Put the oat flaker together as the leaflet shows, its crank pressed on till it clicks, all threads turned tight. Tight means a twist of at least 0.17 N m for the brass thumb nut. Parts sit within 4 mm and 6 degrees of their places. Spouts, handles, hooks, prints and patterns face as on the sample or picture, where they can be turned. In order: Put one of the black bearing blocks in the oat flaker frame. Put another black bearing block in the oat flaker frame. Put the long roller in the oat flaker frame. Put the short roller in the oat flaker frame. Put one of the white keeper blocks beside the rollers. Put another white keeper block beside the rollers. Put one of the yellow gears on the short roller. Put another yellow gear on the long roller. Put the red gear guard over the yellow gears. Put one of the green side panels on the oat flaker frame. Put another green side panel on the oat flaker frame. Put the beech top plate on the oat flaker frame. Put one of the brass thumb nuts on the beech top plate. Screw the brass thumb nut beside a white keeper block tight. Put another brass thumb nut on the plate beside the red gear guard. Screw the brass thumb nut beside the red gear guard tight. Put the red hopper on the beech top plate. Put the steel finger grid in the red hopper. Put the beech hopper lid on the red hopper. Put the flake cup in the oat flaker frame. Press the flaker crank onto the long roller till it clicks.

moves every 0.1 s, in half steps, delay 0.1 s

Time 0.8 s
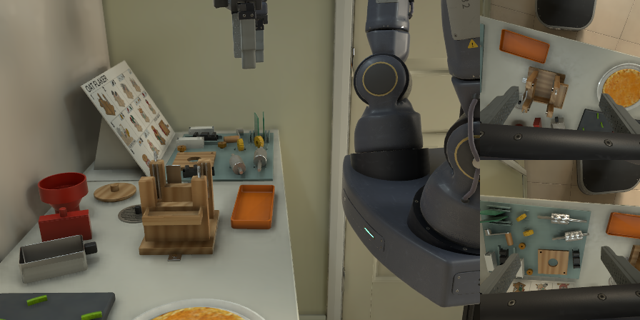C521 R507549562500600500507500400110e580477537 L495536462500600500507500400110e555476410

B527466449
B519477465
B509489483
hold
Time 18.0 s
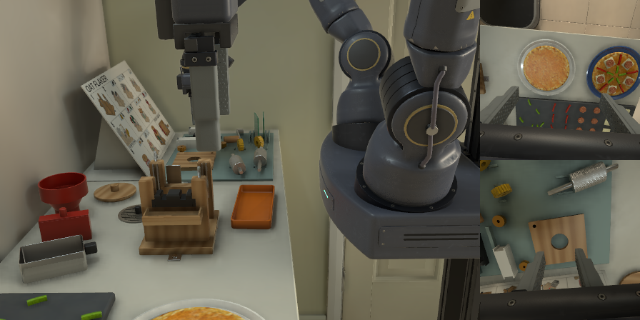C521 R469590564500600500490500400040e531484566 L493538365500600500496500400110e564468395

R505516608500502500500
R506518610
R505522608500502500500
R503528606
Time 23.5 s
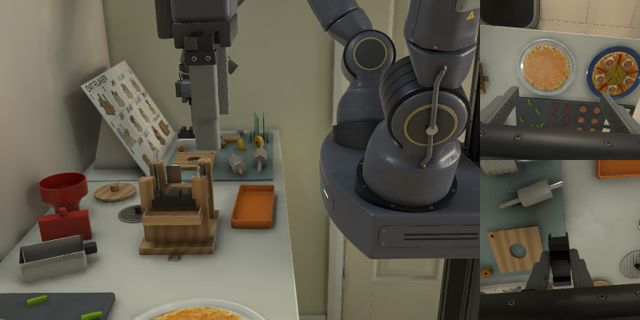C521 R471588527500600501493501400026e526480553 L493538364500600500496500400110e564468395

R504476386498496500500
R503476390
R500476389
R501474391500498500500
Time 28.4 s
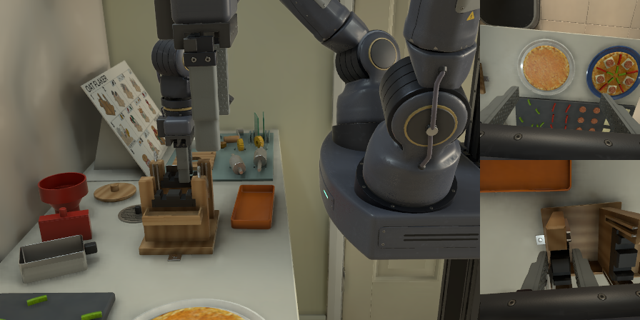C521 R469593474500600500497500400033e509487523 L493538364500600500496500400110e564468395

R514446523500500500539
R527454551
R540474581
R548492597
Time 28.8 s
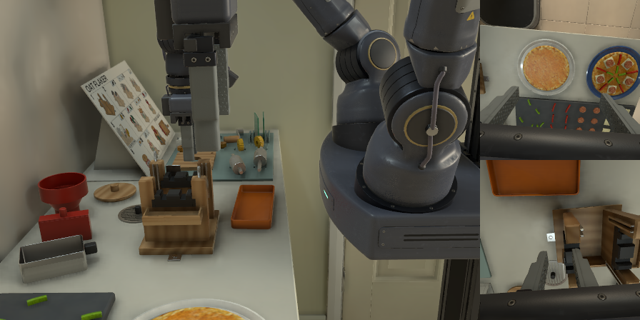C521 R474584483500600500497500400041e517481532 L493538364500600500496500400110e564468395

R548498599500502500500
R548504597
R548506597
R548508597
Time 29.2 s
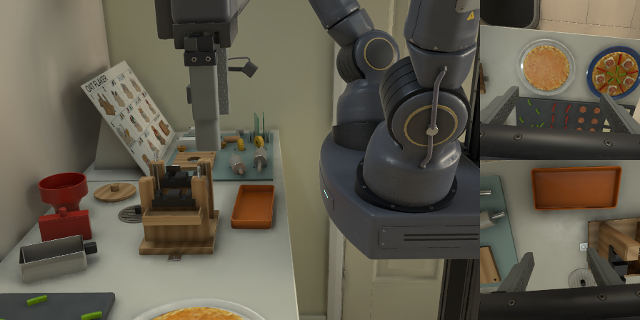C521 R484585504500600500496500400072e529476544 L493538364500600500496500400110e564468395

R548510597500502500500
R550514597
R550514595
R550516595501502498500
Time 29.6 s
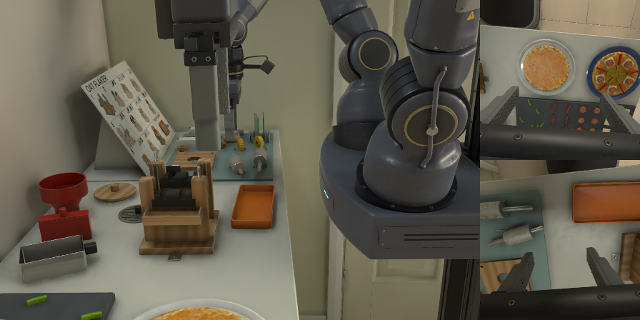C521 R494588524500600499495499400072e540473552 L493538364500600500496500400110e564468395

R548520597
R548524596
R545528592
R542538582500502500500
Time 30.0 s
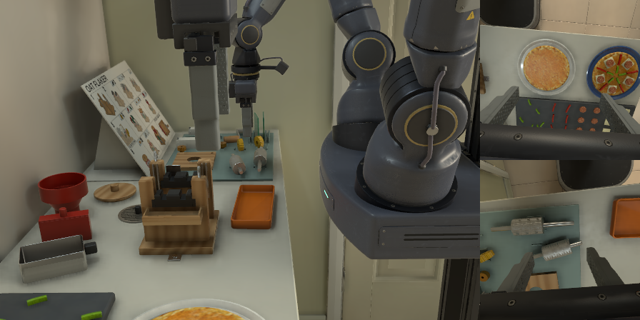C521 R503593543501600500495500400072e548472557 L493538364500600500496500400110e564468395

R538548571
R525548545
R511538522
R503522505
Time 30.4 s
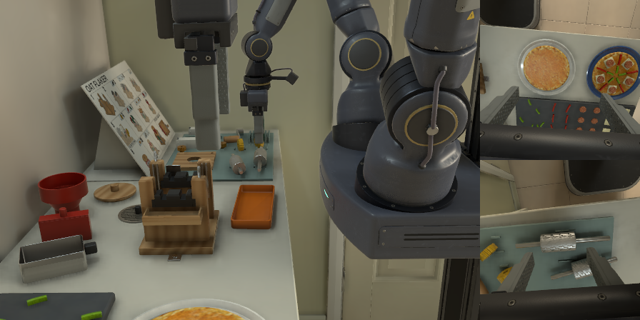C521 R508602553501600499494499400072e545475560 L493538365500600500496500400110e564468395

hold
hold
hold
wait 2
R501500498
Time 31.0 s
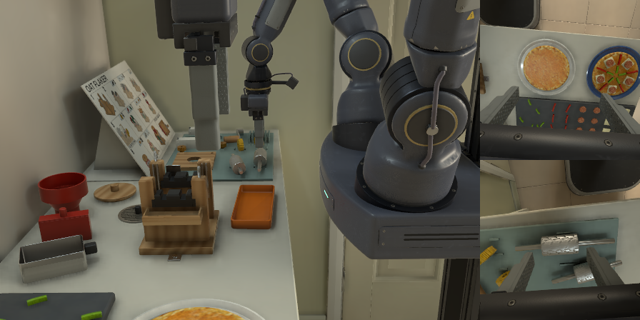C521 R508603553501600500494500400072e544475561 L493538364500600500496500400110e564468395

hold
hold
hold
R502506500
R500516502500500502500
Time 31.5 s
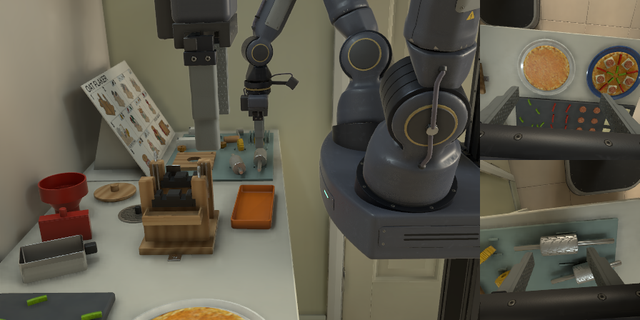C521 R508604553501600500494500400072e543476561 L493538364500600500496500400110e564468395

R500528502
R502536501e462522511
R502534500
R502522501
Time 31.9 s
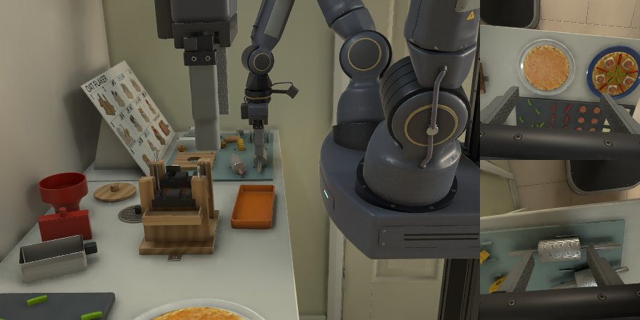C521 R508611553500600500494500400072e536479562 L493538365500600500496500400110e564468395

R502510501
R502502500
R502500500
R502500500500500500479
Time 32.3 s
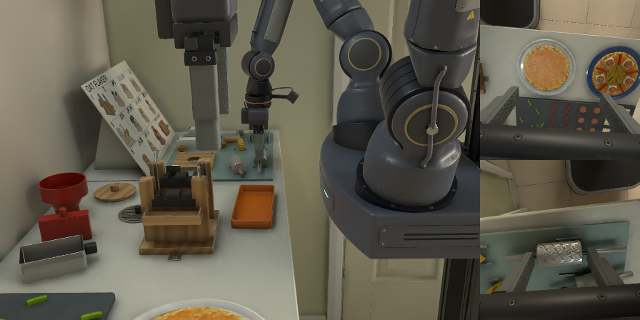C521 R508612553500600500494500400072e534480562 L493538364500600500496500400110e564468395

hold
hold
hold
hold
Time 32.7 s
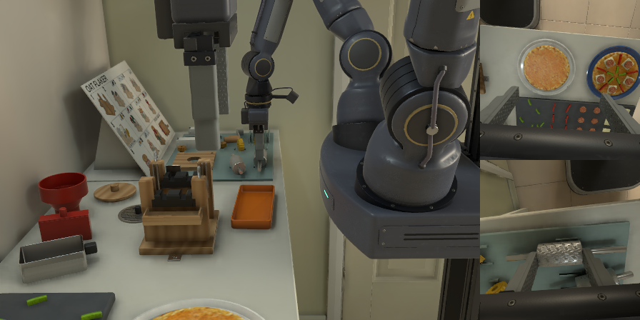C521 R508612553500600500494500400059e534480562 L493538365500600500496500400110e564468395

hold
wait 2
R502484500
R502464500500496500500
R498434490500484500500
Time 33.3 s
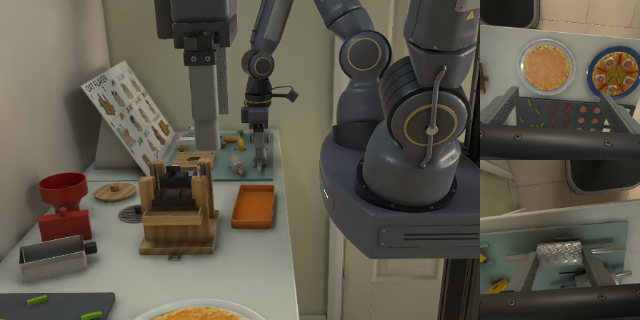C521 R508609553500600500495500400059e538478562 L493538365500600500496500400110e564468395

R493412479500468500500
R484410461500446500500
R479428445500430500500
R472444433500420500500
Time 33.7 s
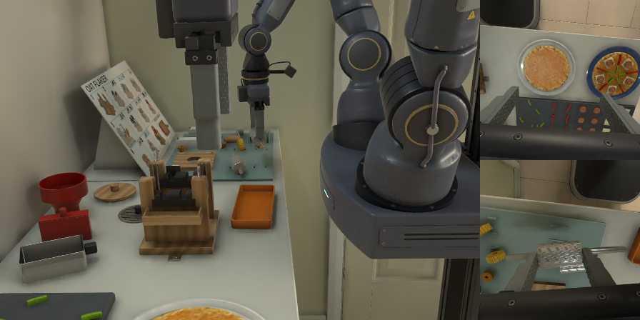C521 R505593546501600500529500404059e551472559 L493538365500600500496500400110e564468395

R471456429500418500500
R470464425498418500500
R472468425498418500500
R471472423498418500500
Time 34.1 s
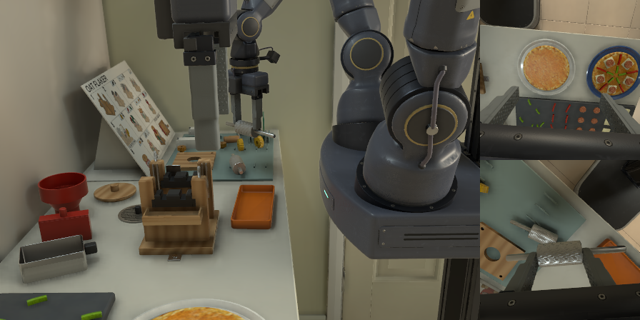C521 R499585531501600500577500436059e548472557 L493538364500600500496500400110e564468395

R469472421500418502500
R469476421500418502500
R471478423498420500500
R471480423498420499500
